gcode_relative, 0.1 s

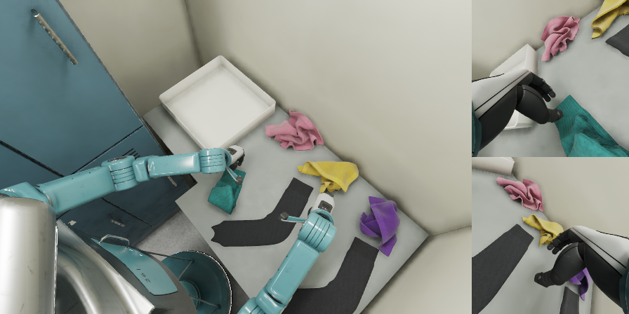R 541 -298 903, 0 0 -100, 100 0 0, 60, tips 15 9 124, 21 84 125, 4 84 125. L 539 11 863, -11 -3 -99, -98 -16 12, 31, tips 15 -24 125, 21 -69 125, 4 -69 125. Base. Camera 266 -257 1744, 31 30 -90, 57 -82 -7

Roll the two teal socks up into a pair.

T1 G91 G1 X0.0 Y0.0 Z0.0 A0.0 B0.0 C0.0 S59.5
T2 G91 G1 X0.0 Y0.0 Z0.0 A0.0 B0.0 C0.0 S30.8
